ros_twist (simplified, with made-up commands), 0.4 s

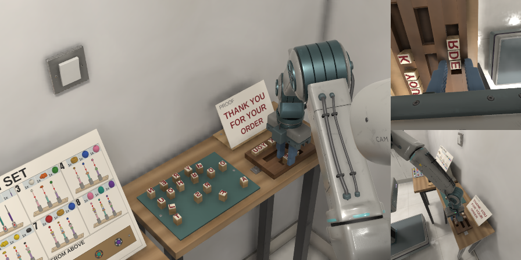R 533 -341 26, 0 0 -100, -100 2 0, 27. Base. Camera -171 533 1056, 59 -48 -64, -65 -76 -3

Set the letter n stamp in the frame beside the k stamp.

twist: {linear: {x: 0.016, y: 0.036, z: 0.062}, angular: {x: 0.00, y: 0.00, z: 0.00}}
gripper: {position: 0.027}
cmd_vel: {linear: {x: 0.000, y: 0.000}, angular: {z: 0.000}}
